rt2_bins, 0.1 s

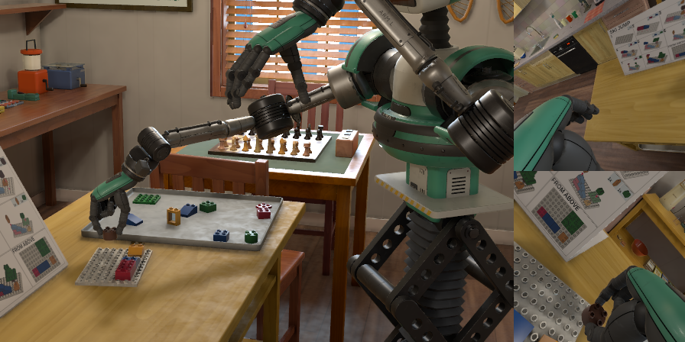R 667 -235 57, -1 -2 -100, 98 -22 -1, 14, tips 15 27 124, 15 67 125, 7 44 63, -10 42 56, -22 42 52. L 460 291 440, 0 0 -100, -100 0 0, 96, tips 15 12 123, 21 -106 124, 4 -106 125, -13 -107 122, -28 -104 102. Base. Camera 806 1404 637, -27 -93 -26, -96 28 2

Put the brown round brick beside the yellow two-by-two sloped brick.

0 131 137 126 128 129 136 255 128 128 128 128 128 128 128 128 128 128 128 128 128 128 128 128 128 128 128 128 128 0 128 128 128 128 128 128 128 128 128 128 128 128 128 128 128 128 128 128
